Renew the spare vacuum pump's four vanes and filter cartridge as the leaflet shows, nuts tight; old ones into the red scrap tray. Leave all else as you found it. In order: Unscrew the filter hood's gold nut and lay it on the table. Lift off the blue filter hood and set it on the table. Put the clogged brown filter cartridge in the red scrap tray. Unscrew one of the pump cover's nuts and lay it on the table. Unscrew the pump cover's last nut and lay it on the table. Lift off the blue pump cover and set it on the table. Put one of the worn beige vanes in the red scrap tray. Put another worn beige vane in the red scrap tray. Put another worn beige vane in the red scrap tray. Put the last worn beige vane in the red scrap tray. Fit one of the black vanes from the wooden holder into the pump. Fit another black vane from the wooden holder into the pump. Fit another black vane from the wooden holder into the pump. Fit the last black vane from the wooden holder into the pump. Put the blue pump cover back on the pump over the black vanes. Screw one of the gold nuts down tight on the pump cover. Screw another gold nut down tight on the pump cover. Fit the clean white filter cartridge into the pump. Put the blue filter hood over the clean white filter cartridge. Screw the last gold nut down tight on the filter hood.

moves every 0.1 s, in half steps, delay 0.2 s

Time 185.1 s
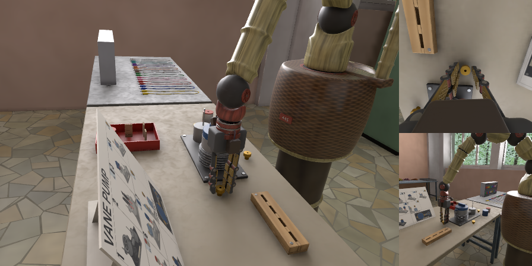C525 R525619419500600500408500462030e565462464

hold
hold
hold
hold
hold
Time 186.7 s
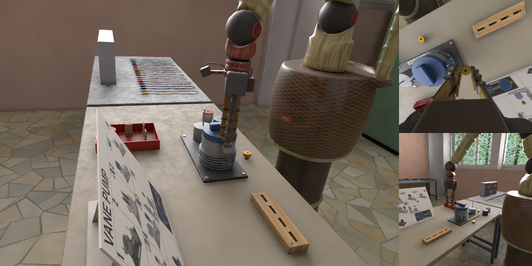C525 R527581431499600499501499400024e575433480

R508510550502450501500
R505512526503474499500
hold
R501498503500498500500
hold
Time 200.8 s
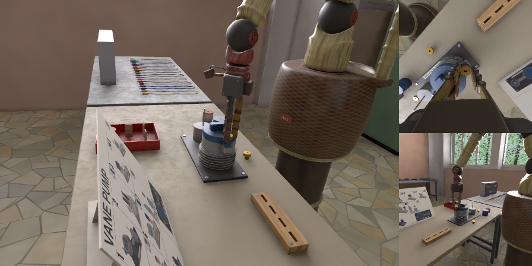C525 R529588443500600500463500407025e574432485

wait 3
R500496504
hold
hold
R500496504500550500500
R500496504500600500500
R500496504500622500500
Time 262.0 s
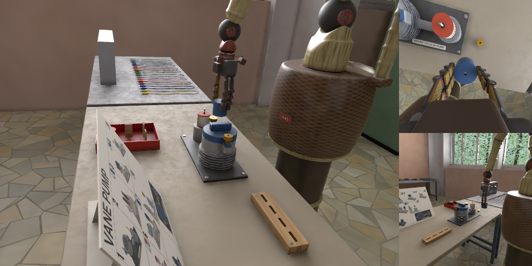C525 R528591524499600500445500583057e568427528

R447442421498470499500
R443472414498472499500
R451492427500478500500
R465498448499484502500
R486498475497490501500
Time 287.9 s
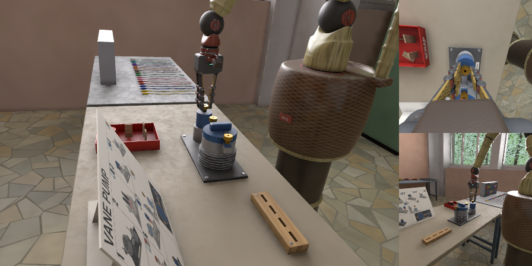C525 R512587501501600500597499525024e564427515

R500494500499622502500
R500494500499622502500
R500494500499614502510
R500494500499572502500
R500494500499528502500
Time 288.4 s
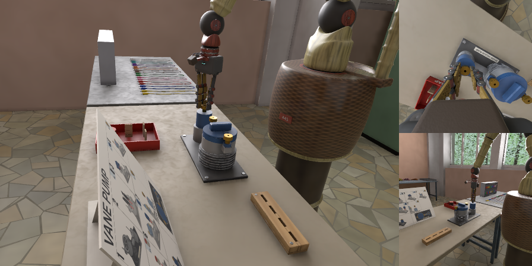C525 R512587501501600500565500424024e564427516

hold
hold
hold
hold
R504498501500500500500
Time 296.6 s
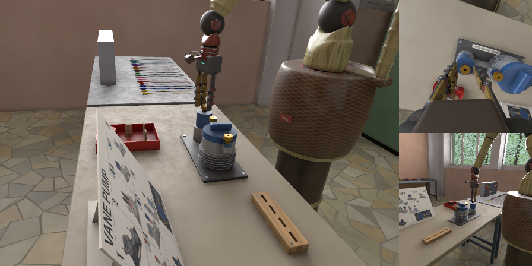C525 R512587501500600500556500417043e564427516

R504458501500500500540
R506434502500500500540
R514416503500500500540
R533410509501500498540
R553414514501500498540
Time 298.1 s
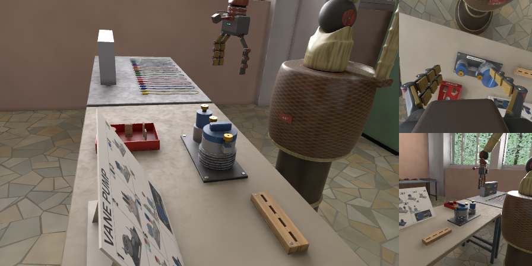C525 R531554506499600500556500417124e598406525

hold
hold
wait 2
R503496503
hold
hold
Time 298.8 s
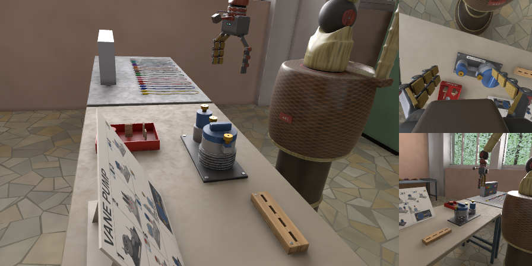C525 R531554506500600500556500417132e598406525

R502498501
hold
hold
hold
hold
hold
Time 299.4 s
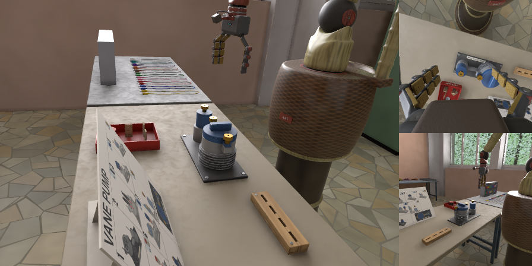C525 R531554506499600500556500417132e598406525

hold
hold
hold
hold
hold
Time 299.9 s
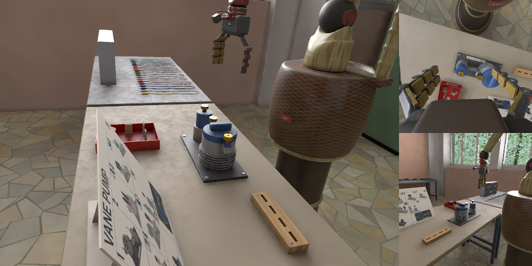C525 R531554506499600500556500417132e598406525

done
